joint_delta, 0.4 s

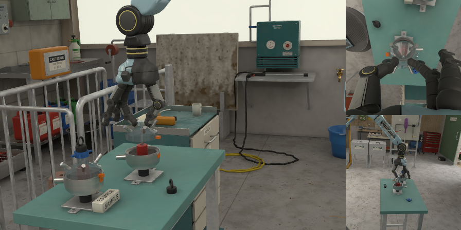R joints 18 38 -7 99 6 44 -5, 698 -265 1014, 0 0 -100, 92 -38 0, 21, tips 0 -24 175, 30 97 176, 0 20 177, -30 94 176. Torso joints 588. Camera 648 967 1302, -3 -97 -22, -100 4 -4

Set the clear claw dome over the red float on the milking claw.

R503524504506503469497485t500508497i500500500m500488496r500500500
